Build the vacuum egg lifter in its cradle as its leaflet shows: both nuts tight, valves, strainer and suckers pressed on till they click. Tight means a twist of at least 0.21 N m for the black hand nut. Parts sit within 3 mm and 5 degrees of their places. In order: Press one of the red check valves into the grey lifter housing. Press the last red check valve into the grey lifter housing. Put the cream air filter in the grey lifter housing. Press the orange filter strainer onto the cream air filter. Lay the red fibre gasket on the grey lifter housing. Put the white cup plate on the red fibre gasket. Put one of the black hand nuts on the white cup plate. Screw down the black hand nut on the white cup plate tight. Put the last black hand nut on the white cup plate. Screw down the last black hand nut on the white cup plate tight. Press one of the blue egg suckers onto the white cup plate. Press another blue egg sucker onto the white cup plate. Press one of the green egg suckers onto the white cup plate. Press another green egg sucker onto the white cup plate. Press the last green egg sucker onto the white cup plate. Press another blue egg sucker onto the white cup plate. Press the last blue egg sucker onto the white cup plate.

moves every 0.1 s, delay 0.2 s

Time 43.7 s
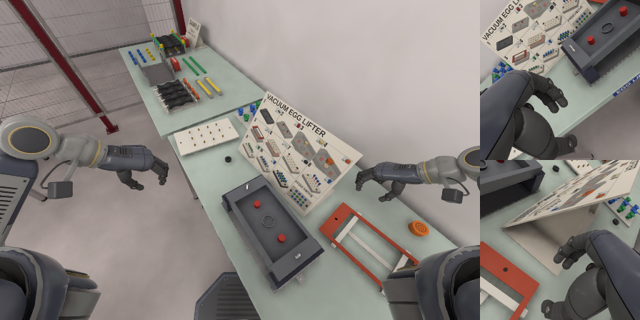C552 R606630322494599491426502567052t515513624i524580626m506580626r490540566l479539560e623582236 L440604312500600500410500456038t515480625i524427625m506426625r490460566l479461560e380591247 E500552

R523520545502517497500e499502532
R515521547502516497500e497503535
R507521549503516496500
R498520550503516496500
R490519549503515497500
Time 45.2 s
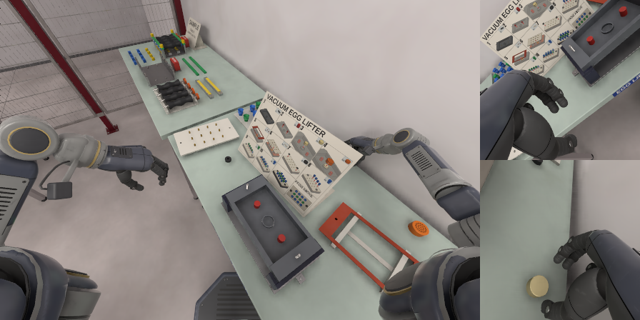C552 R615652373500600500471500596052t515513624i524580626m506580626r490540566l479539560e615587273 L440604312500600500410500456038t515480625i524427625m506426625r490460566l479461560e380591247 E500552

R499515499t500513500i500488500m500487500
R500506499i500488500m500487500
R500501499t500511500i500489500m500492500
Rt500503500m500495500
Rt501505499i499497499m500496499
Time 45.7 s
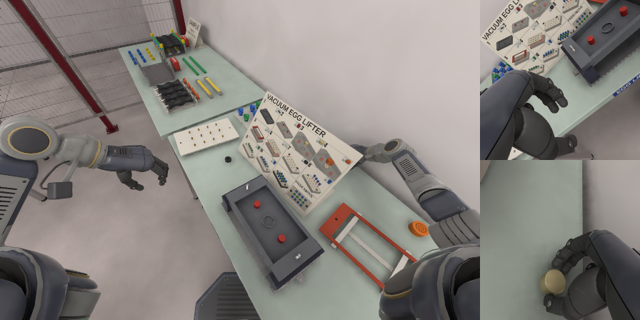C552 R615662373500600500470500596032t515523624i524570626m506569626r490540566l479539560e612592274 L440604312500600500410500456038t515480625i524427625m506426625r490460566l479461560e380591247 E500552

Rt502513496i499494498m500493497r500500497l500500498
R500498498t502518494i499493497m500492496l501500497
R499490491500498500500t502518495i499492498r500500497e507495492
R498482482500495500500t501518495i499491498r500500497l501501497e512492482
R497478468500491500500m500492497e515494470
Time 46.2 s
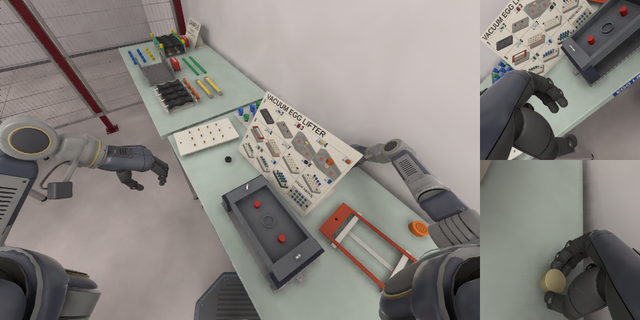C552 R614662372500600500470500596027t515525624i524568625m506567625r490540564l479539558e612592274 L440604312500600500410500456038t515480625i524427625m506426625r490460566l479461560e380591247 E500552

R495477457500487500500r500500497l500500498e514497461
R494477452500485501500i498491497r500501497l500500498e512496459
R493476452500485501500
R493475454500485500500r500501497l500501498
R491474455499485500500
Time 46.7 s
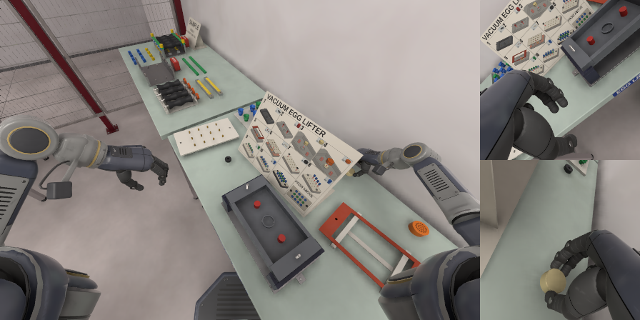C552 R612650353500600501451500587027t515526624i524567625m506567625r490541559l479540554e620589253 L440604312500600500410500456038t515480625i524427625m506426625r490460566l479461560e380591247 E500552

R489473455499485501500e504490468
R486473456499484501500r500501499l500501499e503489470
R482474457499484501500e501490472
R478474460499485500500e499492474
R472476463499485500500e499492478
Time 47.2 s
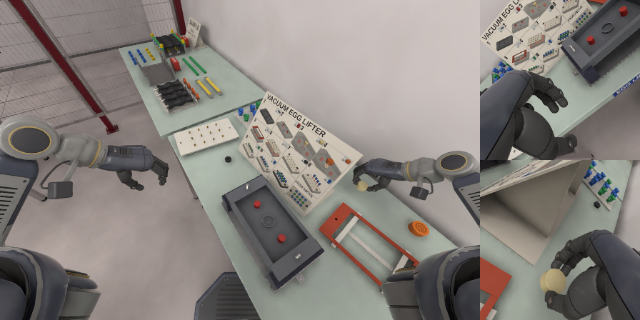C552 R607638331500600501431500572027t515526624i524568625m506567625r490542557l478541552e622586237 L440604312500600500410500456038t515480625i524427625m506426625r490460566l479461560e380591247 E500552

R466478467500485501500e499492483
R459482473499485501500e500493490
R454486479499485500500e501496498
R451492485500488500500e501500504
R449497489500493501500e501502507
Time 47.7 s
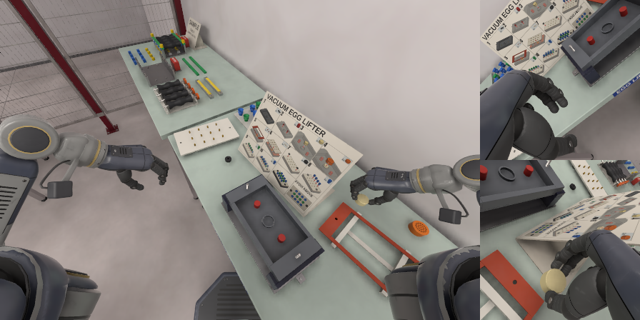C552 R591626312500600500413500550027t515526624i524568625m506567625r490542556l478541551e621581226 L440604312500600500410500456038t515480625i524427625m506426625r490460566l479461560e380591247 E500552

R448501492500497501500
R448504494
R449507496
R450509497e500508528
R450512498e500509532
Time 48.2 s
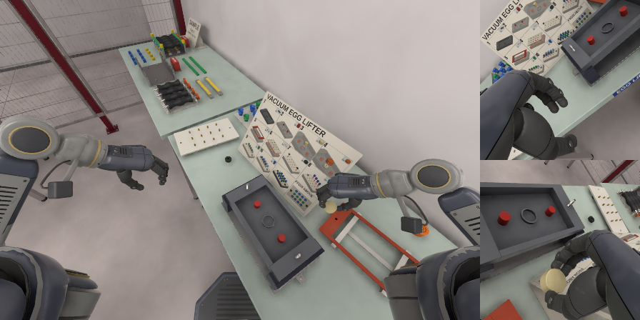C552 R564625307501600500408500539027t515526624i524567625m506567625r490542556l478541551e622583231 L440604312500600500410500456038t515480625i524427625m506426625r490460566l479461560e380591247 E500552

R451516497
R452519496
R454521495
R460522494
R468521494
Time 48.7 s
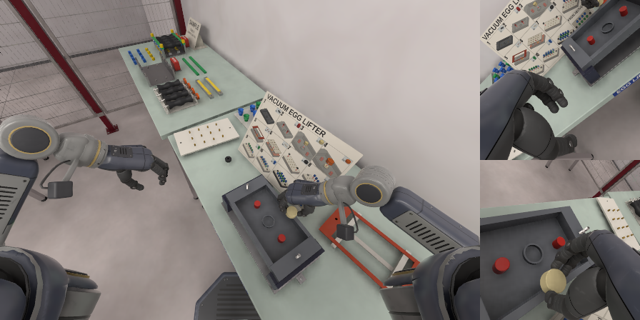C552 R537633305500600500408500539027t515526624i524567625m506567625r490542556l478541551e620590248 L440604312500600500410500456038t515480625i524427625m506426625r490460566l479461560e381591247 E500552

R482513496
R494505498
hold
hold
hold
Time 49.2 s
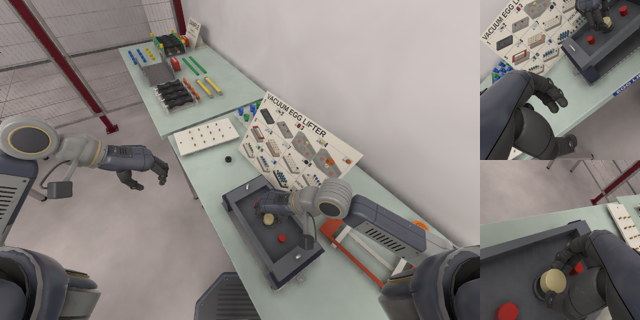C552 R523641303500600500408500539027t515526624i524567625m506567625r490542556l478541551e614599256 L440604312500600500410500456038t515480625i524427625m506426625r490460566l479461560e381591247 E500552

R501499499
R502500499499500500500
R503502500498500499500
R503505500498500499500
R502506499
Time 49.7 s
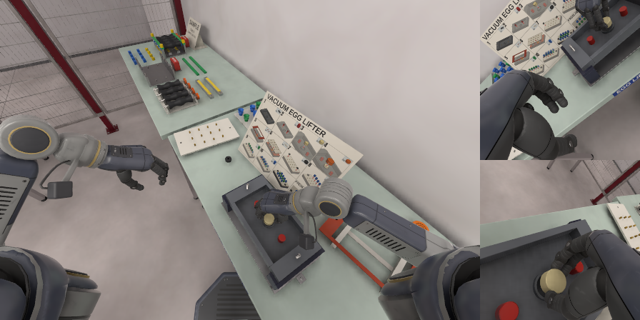C552 R523642303500600499408501539027t515526624i524567625m506567625r490542556l478541551e614599256 L440604312500600500410500456038t515480625i524427625m506426625r490460566l479461560e381591247 E500552

R501506499
R500506499
R500505499
R501504499
R501504499
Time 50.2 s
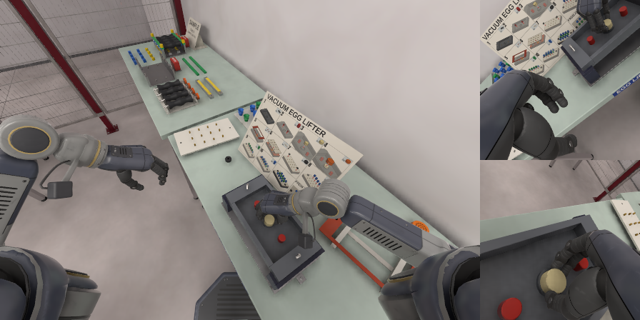C552 R524645303501600498408502539027t515526624i524568625m506567625r490542556l478541551e614599256 L440604312500600500410500456038t515480625i524427625m506426625r490460566l479461560e381591247 E500552

hold
hold
Rt501513497i499494499m500494498
Rt500504499i500498499m500498499
Rt500499500i500501500m500501500
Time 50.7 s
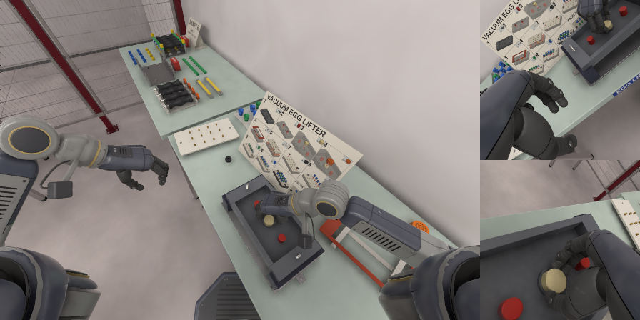C552 R524646303501600498408501539027t515526624i524568625m506567625r490542556l478541551e614599256 L440604312500600500410500456038t515480625i524427625m506426625r490460566l479461560e381591247 E500552

Rt500498500i500502500m500502500
Rt500497500i500503500m500503500
Rt500496500i500504500m500505501
Rt500492500i500508500m500511501r500500503l500499501
Rm500513501r500499504l501498505
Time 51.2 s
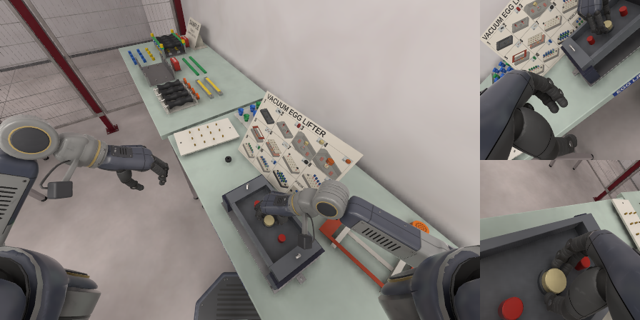C552 R524646303501600498408502539034t515522624i524572625m506569624r490542556l478541551e614599256 L440604312500600500410500456038t515480625i524427625m506426625r490460566l479461560e381591247 E500552

Rm500511500r500498507l500499504
Rm500502500l500499503
R500497499m500498500r500499505l500500502
R501487500r500500502
R504476503t500495500i500505500m500503500r500500502l501500502
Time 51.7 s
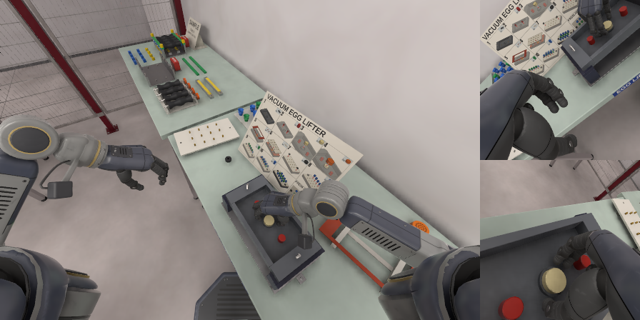C552 R524646303501600498408502539050t515515624i524578625m506581625r490540564l478539556e614599256 L440604312500600500410500456038t515480625i524427625m506426625r490460566l479461560e381591247 E500552

R512471516500505500500t500490500i500510500m500509500
R521471528500510500500l500500502
R526474534500513500500
R528477536500514500500
R528479536501514500500e505486508
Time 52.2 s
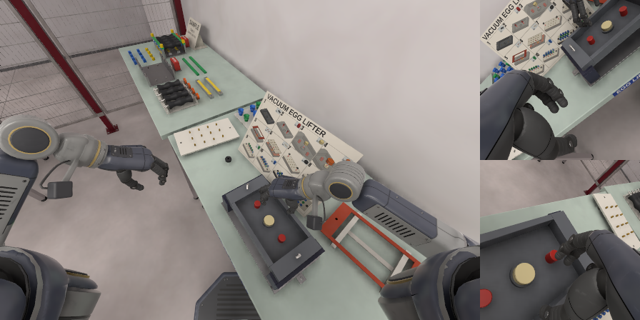C552 R530633312501600498412502548067t514506624i524587625m506588625r490540566l479539559e616595259 L440604312500600500410500456038t515480625i524427625m506426625r490460566l479461560e381591247 E500552

R528480536501513500500
R525484533501510500500
R521489527500507500500
R512494515
R504497504501501499500
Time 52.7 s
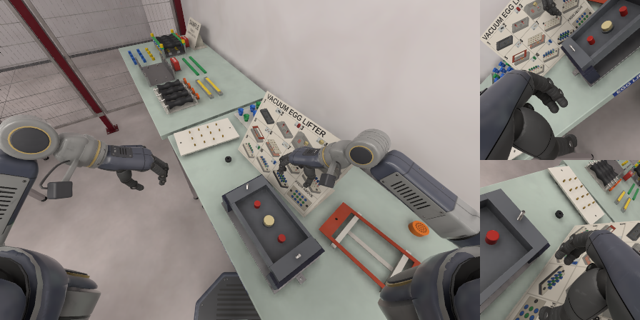C552 R544623332500600498425501567068t514505624i524588625m506588625r490540566l478539559e618589263 L440604312500600500410500456038t515480625i524427625m506426625r490460566l479461560e381591247 E500552

R500499499
hold
B500500499
B499500493
B497500481
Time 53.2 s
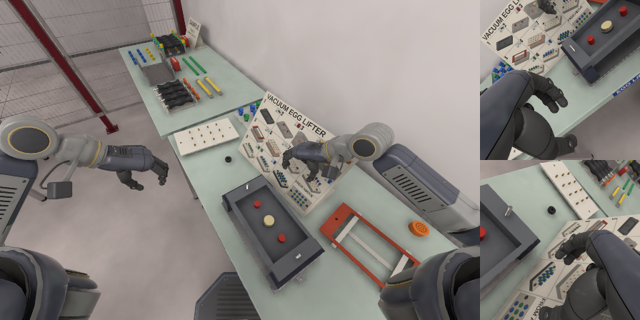C552 R546622334501600499427501568068t514505624i524588625m506588625r490540566l478539559e619588264 L440604312500600500410500456038t515480625i524427625m506426625r490460566l479461560e381591247 E500552

B494501467
B492501454
B491502443
B489502435
B488502430
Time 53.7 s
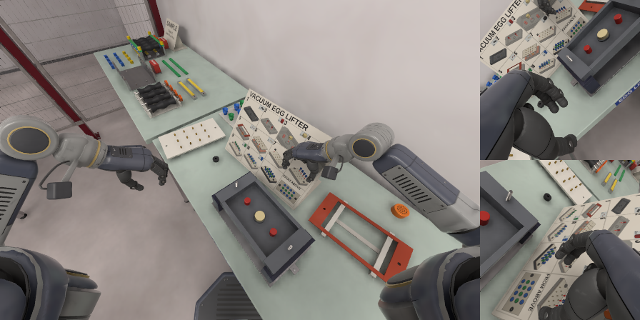C552 R546622334501600499427502568068t514505624i524588625m506588625r490540566l478539559e618588267 L440604312500600500410500456038t515480625i524427625m506426625r490460566l479461560e380591244 E500552

B488502427
R500500499 B488502426
B488502429
B489502434
B490501442
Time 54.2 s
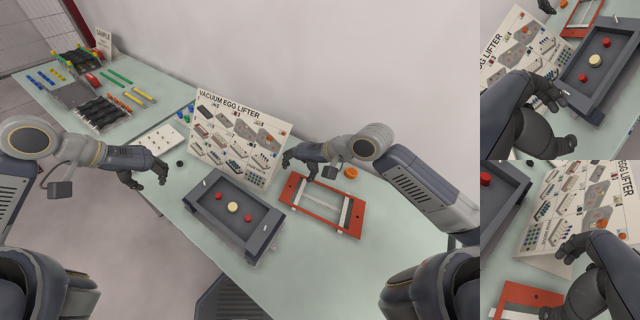C552 R546622334501600499427501568068t514505624i524588625m506588625r490540566l478539559e617588268 L440604312500600500410500456038t515480625i524427625m506426625r490460566l479461560e380591244 E500552

B492501452
B494501464
B497501477
B499500490
hold
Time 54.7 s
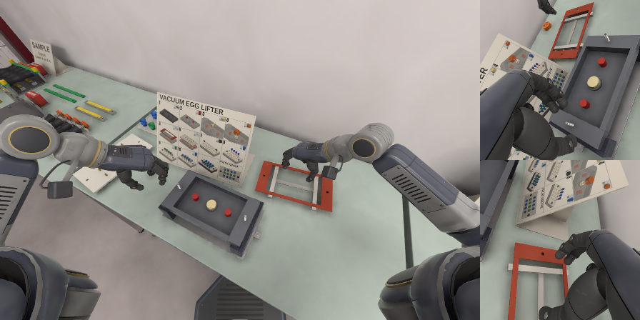C552 R546622335501600499427501568068t514505624i524588625m506588625r490540566l478539559e618588266 L440604312500600500410500456038t515480625i524427625m506426625r490460566l479461560e380591246 E500552

hold
hold
hold
R510503512500503500500
R519507526500506500500
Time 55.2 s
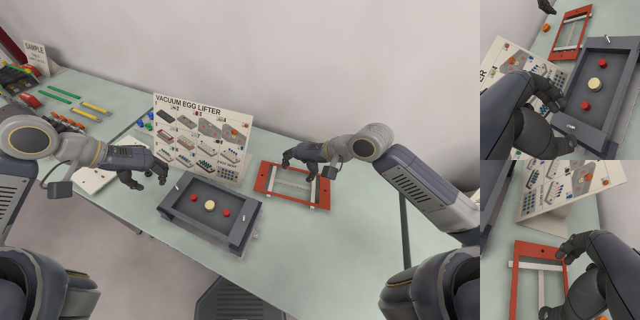C552 R546622334501600499427501568068t514505624i524588625m506588625r490540566l478539559e618588264 L440604312500600500410500456038t515480625i524427625m506426625r490460566l479461560e381591247 E500552

R525512535500510500500
R528516540501514500500e496503509
R530518541501515500500e495502511
R530518540501515500500e493503513
R529519540501515500500e492503515
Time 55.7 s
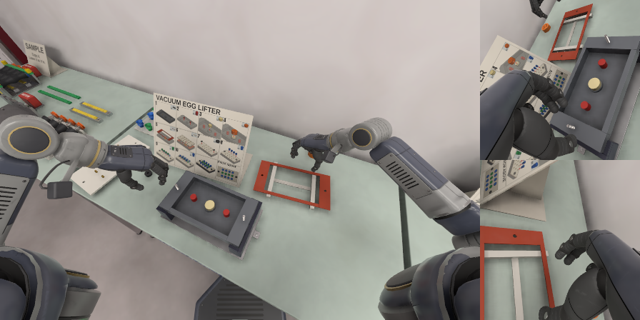C552 R557628351500600498440501580068t515505624i524588625m506588625r490540566l478539559e617589267 L440604312500600500410500456038t515480625i524427625m506426625r490460566l479461560e381591247 E500552

R529520540501515500500e491503518
R529520540501515499500e489503520
R529520540502516499500e487502522
R528521540502516500500e485501523
R527522539501514500500e483499525
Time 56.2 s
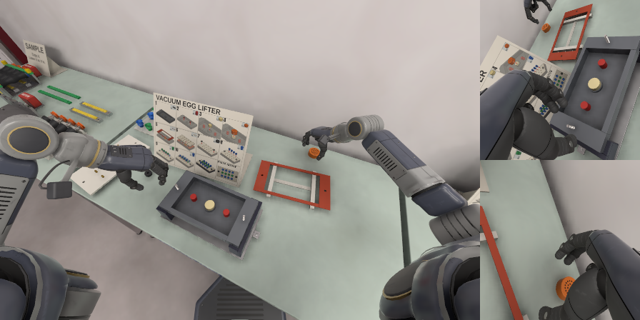C552 R573639374500600499464501593068t515505624i524588625m506588625r490540566l478539559e612590277 L440604312500600500410500456038t515480625i524427625m506426625r490460566l479461560e380591247 E500552

R524521534501510500500
R520518527501506499500
R511510515
R503502505
hold
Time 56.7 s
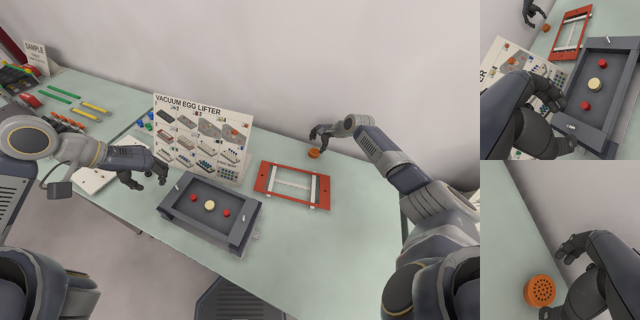C552 R586650392500600499482501598068t515505624i524588625m506588625r490540566l478539559e603590289 L440604312500600500410500456038t515480625i524427625m506426625r490460566l479461560e380591246 E500552

R500498498501500500500
hold
R500501499
R501510496
R501520493
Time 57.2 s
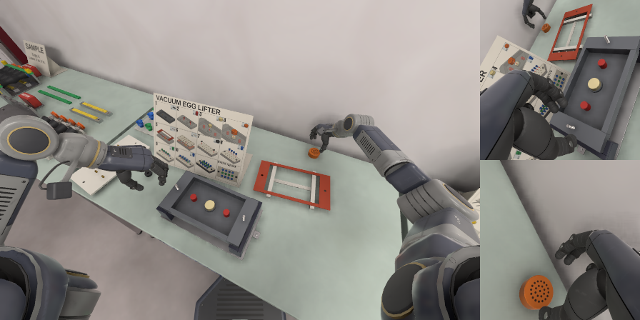C552 R586650393500600500482500598068t515505624i524588625m506588625r490540566l478539559e602590290 L440604312500600500410500456038t515480625i524427625m506426625r490460566l479461560e381591247 E500552

R501526493
R501525496t500507500i500495500m500496500
R500516498t500514500i500487500m500488500
R500506499t500514500i500487500m500488500
Rt500505500i500497500
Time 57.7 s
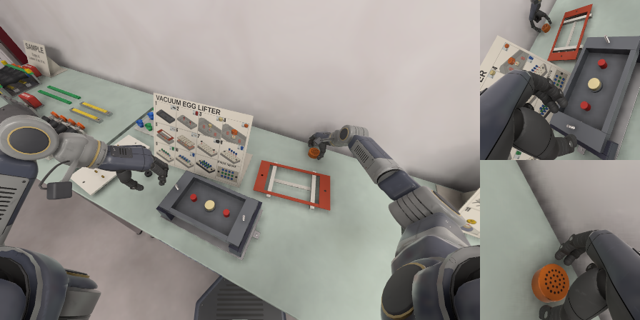C552 R587662390500600500482500598056t515512624i524582625m506584625r490540566l478539559e599596289 L440604312500600500410500456038t515480625i524427625m506426625r490460566l479461560e380591246 E500552

R500499499t501504500i499499500m500500499r500500499
Rt501512499i499495500m500498499r500500497l501500498
Rt502519497i499491499m500494498
R499498498i499490499r500500497l501500497
R493491495t501519496i499487498m500489498r500500497
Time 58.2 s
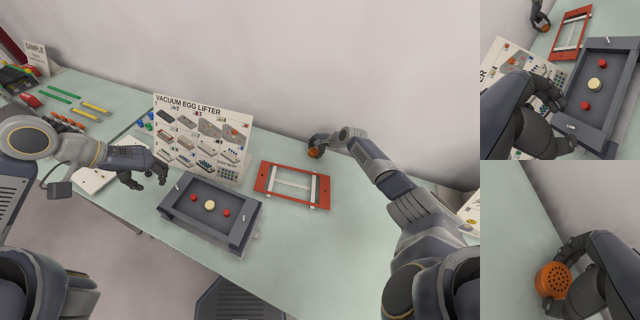C552 R587662391500600500482500598045t515518624i524578626m506578625r490540564l479539558e599596289 L440604312500600500410500456038t515480625i524427625m506426625r490460566l479461560e381591247 E500552

R484483489500499500500r500500497l500500498e511495492
R472479481500497500500m500490498r500500497l500500498e514496488
R462480475500494500500r500500497l500501498e511500486
R457483472500492500500e508502487
R457484472500491500500r500501498l500501498e505502490
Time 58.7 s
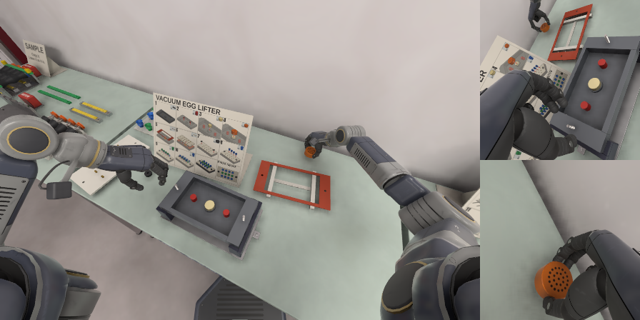C552 R578655385500600500479500598044t515518624i524577625m506577625r491540560l479540554e603594285 L440604312500600500410500456038t515480625i524427625m506426625r490460566l479461560e380591246 E500552

R457484472499491501500e503502493
R456484472499491501500e502501497
R456485472500491500500t502520496r499501499l500501499e500501499
R457485472500492500500e499500502
R457485472499492500500
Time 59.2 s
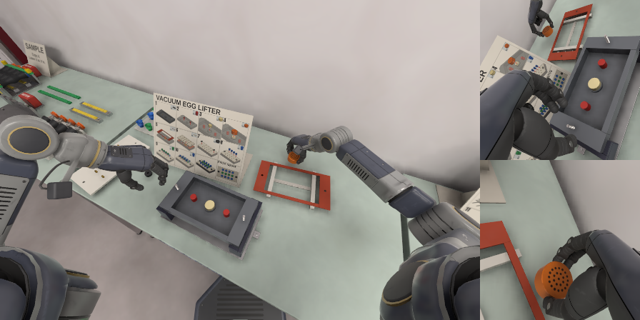C552 R554647370500600501463500593044t515518624i524577625m506577625r491541558l479541552e607596280 L440604312500600500410500456038t515480625i524427625m506426625r490460566l479461560e381591247 E500552

R456486472499491500500r500501499l500500499
R456486472500491501500
R456487471500491501500e492500511
R456488471500491500500e490498515
R456489472500491500500e486498517
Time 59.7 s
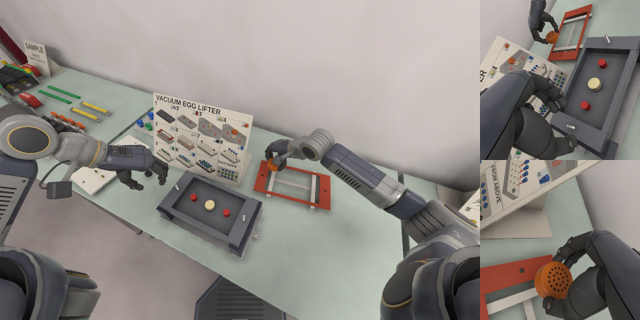C552 R531639355500600501449499586044t515518624i524577625m506577625r490542556l478542551e605597281 L440604312500600500410500456038t515480625i524427625m506426625r490460566l479461560e381591247 E500552

R456490472499491500500e483500519
R456491471499491500500e481500520
R455492471500492500500e478500521
R456494471500492500500e475500521
R456496471500491501500e472502520
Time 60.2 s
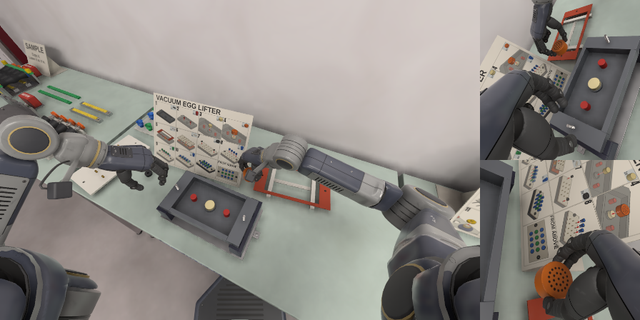C552 R504634338500600500434500575044t515518624i524577625m506577625r490542556l478542551e595596293 L440604312500600500410500456038t515480625i524427625m506426625r490460566l479461560e381591247 E500552

R455498471500491501500e469502519
R456503471500492500500e466503517
R458508472500494500500e465505514
R464514476500496501500e469508508
R472517481
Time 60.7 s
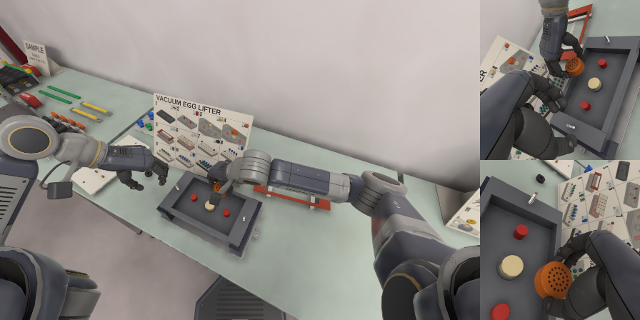C552 R482634324501600500424500565044t515518624i524577625m506577625r490542556l478542551e581597301 L440604312500600500410500456038t515480625i524427625m506426625r490460566l479461560e381591247 E500552

R485511489
R497503495
hold
hold
hold
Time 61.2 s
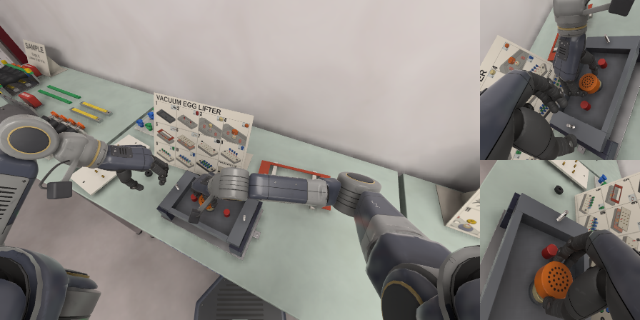C552 R472639317500600500423500564044t515518624i524577625m506577625r490542556l478542551e571601303 L440604312500600500410500456038t515480625i524427625m506426625r490460566l479461560e381591247 E500552

hold
R501499500
hold
hold
hold
R505500496499500500500
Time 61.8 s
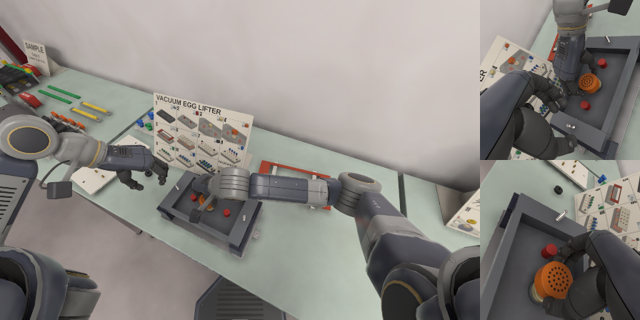C552 R472639317500600500423500564044t515518624i524577625m506577625r490542556l478542551e571601303 L440604312500600500410500456038t515480625i524427625m506426625r490460566l479461560e381591247 E500552

R508500494498500499500
R506501495
R503503498
R501505499
R501507500
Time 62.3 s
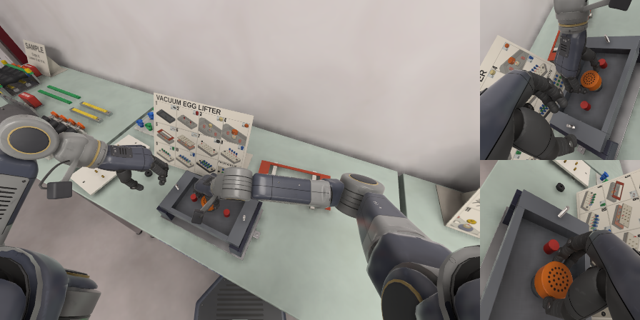C552 R474640316501600498423502564044t515518624i524577625m506577625r490542556l478542551e572601302 L440604312500600500410500456038t515480625i524427625m506426625r490460566l479461560e381591247 E500552

R501508499
R501507499
R501506499m500492499r500501500
R501506499
R501507499
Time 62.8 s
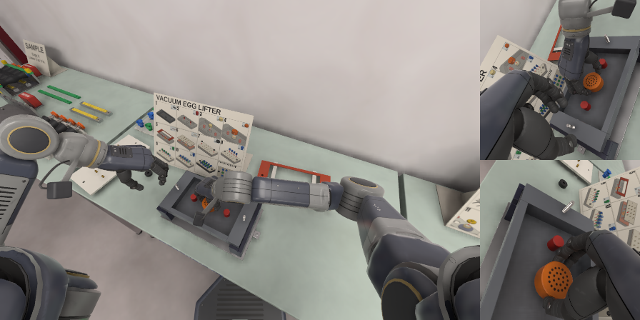C552 R474643316501600498423502564044t515518624i524577625m506577625r490542556l478542551e573603301 L440604312500600500410500456038t515480625i524427625m506426625r490460566l479461560e381591247 E500552

R501506499
R501505499
R502506499
hold
hold
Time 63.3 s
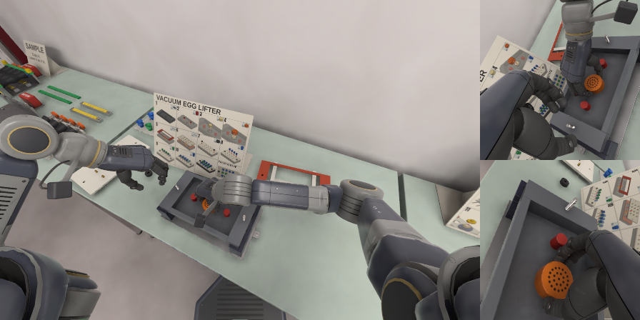C552 R474646316500600499423501564044t515518624i524577625m506577625r490543556l478542551e573604300 L440604312500600500410500456038t515480625i524427625m506426625r490460566l479461560e381591247 E500552

R502502499
R502498499e500496503
Re500496503
R502499499
hold
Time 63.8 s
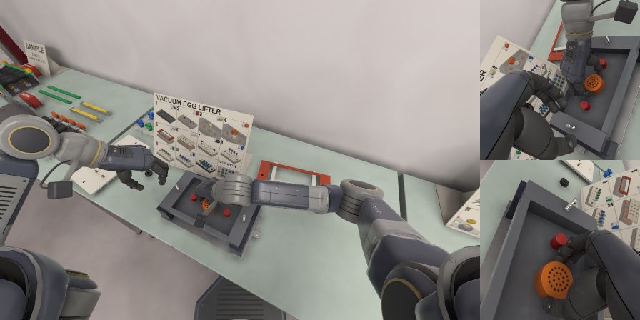C552 R474646316500600498423501564044t515518624i524577625m506577625r490543556l478542551e573604300 L440604312500600500410500456038t515480625i524427625m506426625r490460566l479461560e381591247 E500552

hold
Rt502515497i499491499m500493499
Rt501505500i499497500m500498500
Rt500499500i500501500m500501500
Rt500498500i500502500m500502500
Rt500497500i500503500m500503500
Rt500496500i500504500m500504500
Rt500490500i499509500m500509500r500499502l500499504
Rt500492500i499506500m500506500r500498506l500499503
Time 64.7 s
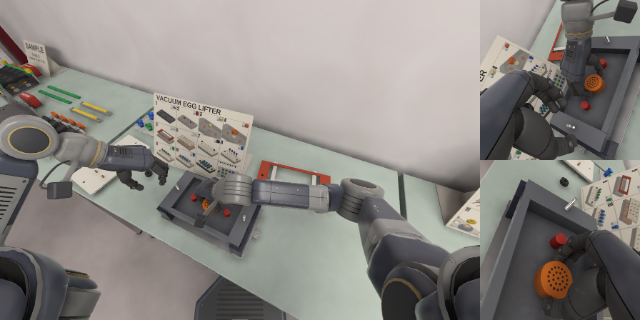C552 R474646316501600498423502564049t515516625i525580626m507580626r490543556l478542551e573603300 L440604312500600500410500456038t515480625i524427625m506426625r490460566l479461560e381591247 E500552

Rr500499504l501498506
Rl501499503
R501497499r500500502l500500503
R503487500l500500502
R508477501t500504500i500497500m500496500r500499505l501499503 L504500500t500504500i500496500m500496500
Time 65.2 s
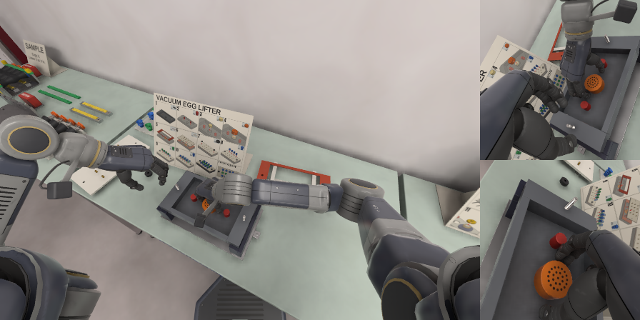C552 R474646316501600498423502564066t515507625i524587626m507587626r490541561l479539556e573603300 L440604312500600500410500456038t515480625i524427625m506426625r490460566l479461560e381591247 E500552

R523476506500499501500m500495500l501499502 L515504505500502500500t500508500i500492500m500492500
R540482510500497501500t500504500i500496500m500495500e538488491 L529509510500504500500
R549488513500495500500t500503500i500496500e546486485 L540515515500507501500
R551493514500495500500t500504500i500498500m500498500e546487479 L545520517500509501500m500499500
R551496514500495500500t500502500i500498500 L546523517501510500500
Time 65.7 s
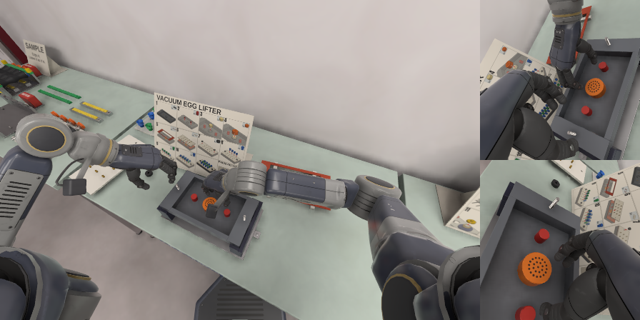C552 R484636319500600498422501562058t515510625i524584626m507583626r490540566l479539560e583599300 L446606315500600500409500459051t515486625i524420625m506420625r490460566l479461560e382591253 E500552

R550498513500494500500t500504499i500498499m500497499r500500499 L544523516501511499500
R550499513500494500500t500499500i500499500m500500499r499500500 L544524516501511499500e521504538
R550501513500494500500m500501500 L544525516501511500500
R550502514500494500500t500498500 L543525517501511500500
R550503514501494499500 L543526517501511499500
